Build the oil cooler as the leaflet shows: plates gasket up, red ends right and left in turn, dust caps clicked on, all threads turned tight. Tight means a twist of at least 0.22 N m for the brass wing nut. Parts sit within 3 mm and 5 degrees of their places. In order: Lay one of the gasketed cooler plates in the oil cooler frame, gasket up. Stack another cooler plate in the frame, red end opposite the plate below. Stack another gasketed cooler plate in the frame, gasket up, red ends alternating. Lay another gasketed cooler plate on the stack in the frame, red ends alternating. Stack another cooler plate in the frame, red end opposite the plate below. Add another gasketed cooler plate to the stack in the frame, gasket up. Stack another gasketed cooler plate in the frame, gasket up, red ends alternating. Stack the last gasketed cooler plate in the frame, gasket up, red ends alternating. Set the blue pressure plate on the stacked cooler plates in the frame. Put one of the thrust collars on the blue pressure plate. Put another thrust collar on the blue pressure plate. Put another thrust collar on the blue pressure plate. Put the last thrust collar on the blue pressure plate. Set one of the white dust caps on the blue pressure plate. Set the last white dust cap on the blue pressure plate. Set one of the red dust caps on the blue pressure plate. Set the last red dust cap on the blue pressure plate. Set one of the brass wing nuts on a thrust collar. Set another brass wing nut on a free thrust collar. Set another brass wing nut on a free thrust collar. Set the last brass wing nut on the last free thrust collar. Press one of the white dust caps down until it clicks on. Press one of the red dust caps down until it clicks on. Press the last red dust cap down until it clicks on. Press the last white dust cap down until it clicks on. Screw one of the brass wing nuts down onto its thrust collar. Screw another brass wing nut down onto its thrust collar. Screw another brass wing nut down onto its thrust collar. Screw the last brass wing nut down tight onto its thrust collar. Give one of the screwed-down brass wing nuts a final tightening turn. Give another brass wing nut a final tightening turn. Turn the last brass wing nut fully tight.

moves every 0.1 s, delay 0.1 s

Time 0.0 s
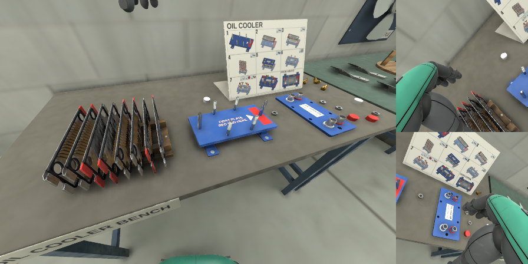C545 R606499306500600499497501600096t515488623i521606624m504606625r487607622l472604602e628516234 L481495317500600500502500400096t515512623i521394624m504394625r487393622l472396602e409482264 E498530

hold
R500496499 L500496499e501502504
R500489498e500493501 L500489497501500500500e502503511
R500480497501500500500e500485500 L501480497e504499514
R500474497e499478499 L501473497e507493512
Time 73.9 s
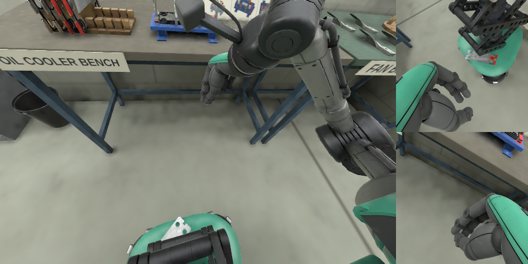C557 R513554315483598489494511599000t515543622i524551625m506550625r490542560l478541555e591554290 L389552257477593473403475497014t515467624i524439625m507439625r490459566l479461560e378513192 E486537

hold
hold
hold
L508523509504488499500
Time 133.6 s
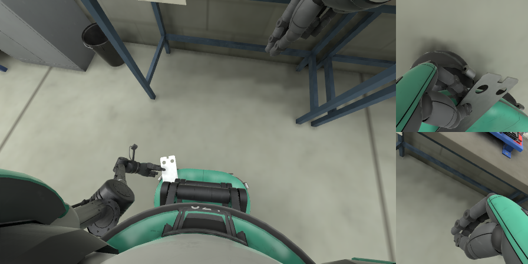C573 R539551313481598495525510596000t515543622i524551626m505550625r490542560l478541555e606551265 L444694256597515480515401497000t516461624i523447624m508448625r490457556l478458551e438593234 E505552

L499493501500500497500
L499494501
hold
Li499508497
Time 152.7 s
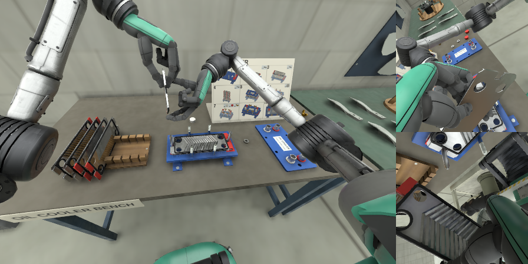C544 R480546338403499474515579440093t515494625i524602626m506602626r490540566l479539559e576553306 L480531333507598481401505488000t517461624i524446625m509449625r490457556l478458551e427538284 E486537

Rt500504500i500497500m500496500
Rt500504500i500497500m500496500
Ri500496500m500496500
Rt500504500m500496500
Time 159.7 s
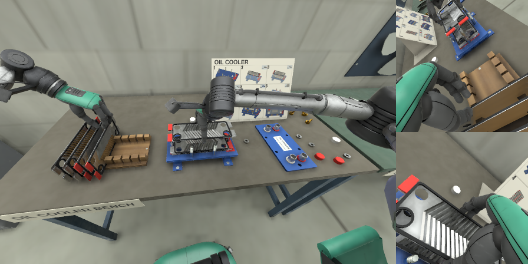C544 R507578338501600502486498599081t515501625i524597626m507596625r490543556l478542551e596532301 L417574339505600500401505488013t515467624i523439625m506440625r490460566l479461560e392547260 E486537

R501498500
hold
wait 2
R500505499 L500505500501500500500
R500511499500500499500 L500511500
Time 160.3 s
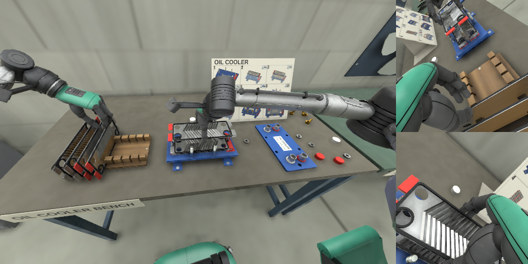C544 R508578338501600503486498599081t515501625i524597626m507596625r490543556l478542551e596532301 L417574339505600500401505488013t515467624i523439625m506440625r490460566l479461560e392548260 E486537

R500516499 L500514500
R500518500 L500514500
R500522500 L500514500
R500525499 L500512500t500498500i500501500m500502500
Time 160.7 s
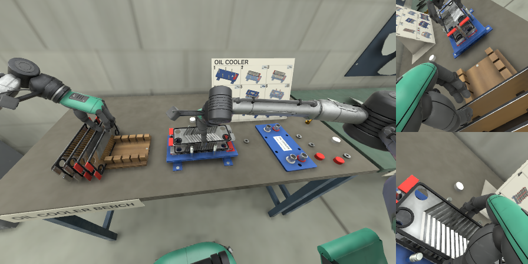C544 R508585338502600502486498599081t515500625i524597626m507596625r490543556l478542551e595535301 L417580340505600501401505488013t515467624i523439625m506440625r490460566l479461560e393550259 E486537

R501522499 L501508500t500496500i500504500m500504500
R501515500 Lt500496500
Lt500496500i500504500m500504500
R500501500t500513501i500494501m499493501 Lt500496500i500504500m500504500
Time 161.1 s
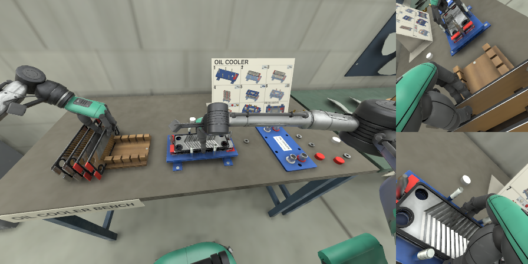C544 R508593337502600502486498599081t515500625i524597626m507596625r490543556l478542551e595538301 L417583340505600501401505488006t515464624i523443625m506443625r490460566l479461560e393551259 E486537

Rt500504500i500498500m500498500 Lt500496500i500504500m500504500
Rt500499500i500501500m500501500 Lt500496500i500504500m500505500
Rt500499500i500501500m500501500 L500499500t500501500i500505500m500499500
Rt500499500i500502500m500502500 Lt501493498i500502499m500503499l500500499
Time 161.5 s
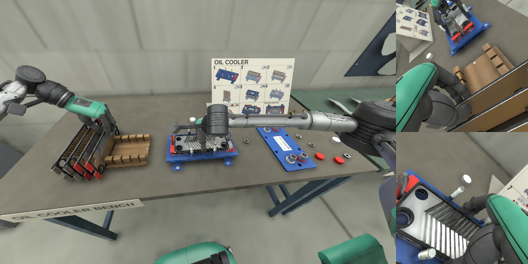C544 R508593337502600502486498599083t515499625i524597625m506597625r490543556l478542551e595538301 L417583340505600501401505488002t515462625i524446625m506446626r490460566l479461560e393551259 E486537

Rt500498500i500502500m500503500 Lt501486495i499504498m499505497r500500497l500500497
Rt500494500i500505500m500506500r500499501l500499501 Lt502480493i498506497m499508496l501500497
Rt500493500r500499502 Lt502482493i498507497r500500497
Rt500495499r500498506l501498505 Li498508497m499509496r500500497l501499497
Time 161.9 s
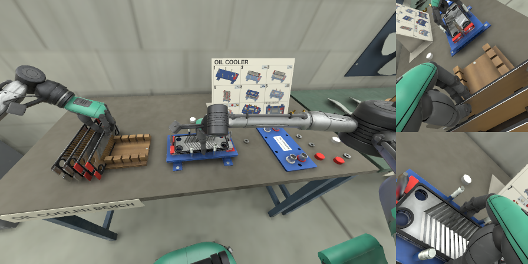C544 R508593337502600502486498599093t515494625i524602625m506602626r490543556l478541551e595538301 L417583340505600501401505488000t515460624i524446625m506446625r490460563l479461557e393551259 E486537

Rr500499504l501499503
Rt500499500r500499507l501499506 Lr500500497
Rr500499505 Lr500500497l500500498
R500499500l500499504 L500497499502500500500
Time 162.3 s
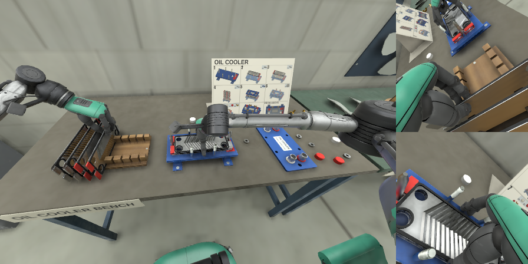C544 R508593337502600502486498599096t515491624i524603625m506604626r490541563l479540556e595538301 L417583340505600501401505488000t515460624i523446625m505447625r490460560l479460555e393551259 E486537

R500496500l500500502e499494501 L500487495510500501500r500499497l500500498
R500490499r500500501 L501475490520500502500
R500475498 L501468486525500503500e473498456
R500463498500500501500 L502468484526500503500r500499499l500499499e476495455
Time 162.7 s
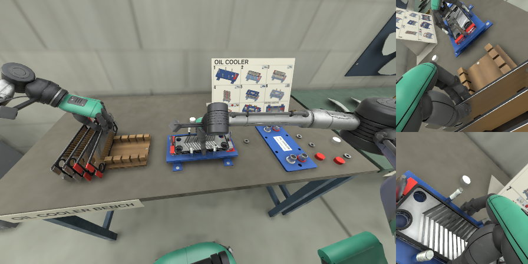C544 R508591337502600502486498599096t515490624i524603625m506604626r490540566l478539559e596536301 L417576338503598520401505489000t515460624i523446625m505447625r490459557l479460552e385551247 E486537

R496457500498501503500 L502471485526500503500
R492458502494502506500 L502474485525500503500
R483462503489504513500 L502477486525500502500t501483494r499499499l500499499
R475465505484506519500 L502475487523500502500
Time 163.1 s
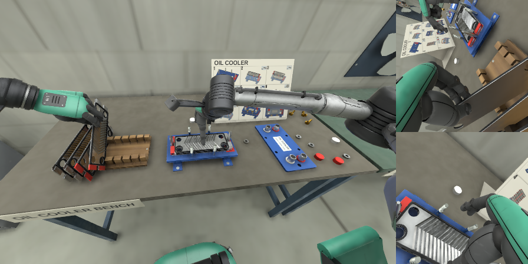C544 R505574338495600497488503599096t515490624i524603625m506604626r490540566l478539559e595531302 L418565333498584555401504490000t515460624i523446625m505447625r490458557l478459552e378549228 E486537

R469468506480508524500 L504465492514500502500
R466470506478509527500 L508456498505499501500
R469475507477509528500 L522461502501496499500
R473480506476509528500e498510501 L537473503500494499500
